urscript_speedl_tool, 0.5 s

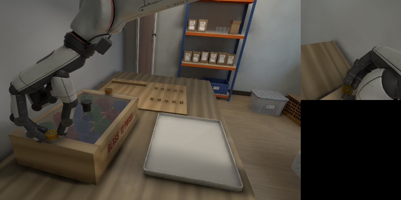R -216 251 346, 1 100 -2, -94 0 -35, 20, tips 21 45 176, 34 88 177, 9 86 177, -14 60 80, -31 59 73. Base. Camera 376, 2 42 91, 100 -6 0

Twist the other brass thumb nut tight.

speedl(in_tool([-0.001, 0.001, 0.000, 0.00, 0.00, 0.27]), a=5)
rq_move(214)
set_thumb([-0.004, -0.028, 0.007])
set_index([0.001, 0.010, 0.002])
set_middle([0.000, 0.009, 0.002])
set_ring([0.000, -0.003, 0.001])
set_little([0.000, 0.000, 0.000])
set_base([0.000, 0.000, 0.000])
